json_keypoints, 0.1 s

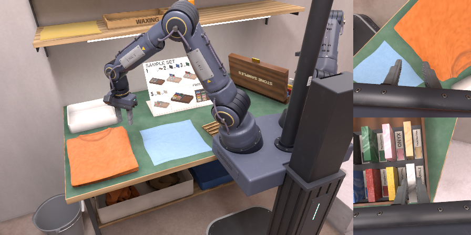R 508 -538 902, 36 13 -93, 34 -94 0, 14. L 301 540 1033, 0 1 -100, 71 71 1, 40. Base. Camera -602 639 1614, 79 -28 -55, -36 -93 -4
{"right": {"points": [465.0, -553.6, 1013.1, 502.1, -522.3, 902.1, 513.7, -554.6, 902.1]}, "left": {"points": [301.0, 539.3, 1153.0, 322.7, 561.2, 1033.2, 280.1, 518.8, 1032.8]}, "base": [0.0, 0.0, 0.000]}

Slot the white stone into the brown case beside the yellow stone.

{"right": {"points": [465.0, -553.4, 1001.3, 504.6, -528.6, 890.2, 511.4, -547.7, 890.3]}, "left": {"points": [301.1, 539.3, 1153.0, 322.8, 561.0, 1033.2, 280.2, 518.7, 1032.8]}, "base": [0.0, -0.1, 0.000]}
